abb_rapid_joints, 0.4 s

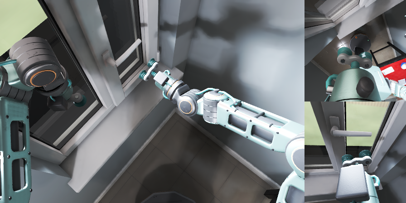R joints 142 7 36 103 -13 29 -54, 641 62 1361, 74 67 -11, 66 -68 33, 40. L joints 163 13 7 66 -62 -107 64, 484 260 1505, 0 0 -100, 0 -100 0, 40. Torso joints 785. Camera 246 71 2071, 36 -2 -93, -8 -100 -1
T_ROB_R: MoveAbsJ [142.5,7.4,35.7,102.9,-12.7,28.6,-53.9], vmax, fine, tool0;
T_ROB_R: g_MoveTo 40.0;
T_ROB_L: MoveAbsJ [162.7,13.2,7.2,65.9,-61.8,-106.7,63.9], vmax, fine, tool0;
T_ROB_L: g_MoveTo 40.0;
Set_torso [785.2];

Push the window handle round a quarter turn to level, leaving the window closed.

T_ROB_R: MoveAbsJ [147.7,11.2,35.1,108.9,-12.5,28.1,-53.9], vmax, fine, tool0;
